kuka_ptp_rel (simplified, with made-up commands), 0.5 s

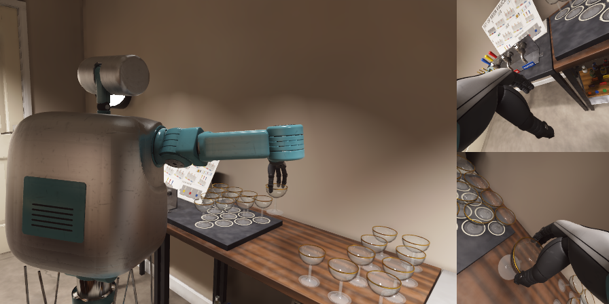R joints 61 104 -57 120 70 -56 46, 410 -499 235, 0 0 -100, 95 -32 0, 74, tips 15 4 125, 21 92 126, 3 93 125. L joints 39 35 -68 142 8 -107 74, 347 115 91, 0 0 -100, -100 0 0, 88, tips 15 5 124, 21 -98 125, 4 -98 125. Torso joints 315. Base. Camera -773 -573 555, 96 22 -16, 23 -97 4

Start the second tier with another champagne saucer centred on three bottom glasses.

R: PTP_REL {A1 3.74, A2 -22.31, A3 9.47, A4 -1.75, A5 -4.46, A6 -18.59, A7 -2.55}
R: GRIP(59.2)
